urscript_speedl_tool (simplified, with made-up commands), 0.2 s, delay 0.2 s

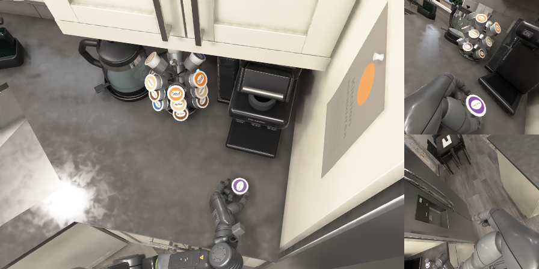R -105 588 -372, 26 54 80, 72 44 -54, 96, tips 15 -12 123, 21 106 124, 4 106 125, -13 107 122, -28 104 102. L 54 1122 275, 59 44 67, 75 0 -66, 24, tips 15 -19 124, 15 -72 125, 6 -44 73, -10 -40 65, -21 -39 58. Camera 1161, -4 93 37, 100 5 0

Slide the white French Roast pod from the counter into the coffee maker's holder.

right: speedl(in_tool([0.000, 0.000, 0.000, 0.00, 0.00, 0.00]), a=5)
right: rq_move(0)
right: set_thumb([0.000, 0.000, 0.000])
right: set_index([0.000, 0.000, 0.000])
right: set_middle([0.000, 0.000, 0.000])
right: set_ring([0.000, 0.000, 0.000])
right: set_little([0.000, 0.000, 0.000])
left: speedl(in_tool([0.037, 0.007, -0.027, 0.05, 0.21, -0.06]), a=5)
left: rq_move(231)
left: set_thumb([-0.005, 0.011, 0.004])
left: set_index([-0.004, -0.012, 0.006])
left: set_middle([0.000, 0.000, -0.010])
left: set_ring([0.000, 0.000, -0.006])
left: set_little([0.000, -0.003, -0.005])
